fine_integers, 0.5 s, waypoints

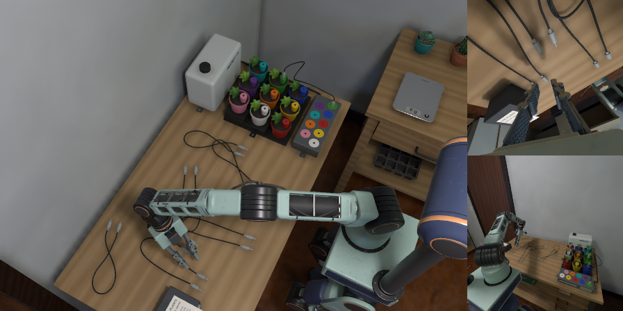R 494 293 91, -48 12 -87, -41 -91 10, 30. Base. Camera 179 608 1511, 22 -44 -87, -89 -46 0
49420,29333,9101,-29536,6734,7959,3046,0,0,0

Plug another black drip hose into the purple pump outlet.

48518,33821,5991,-28486,5504,8810,3046,-16,-3,-1
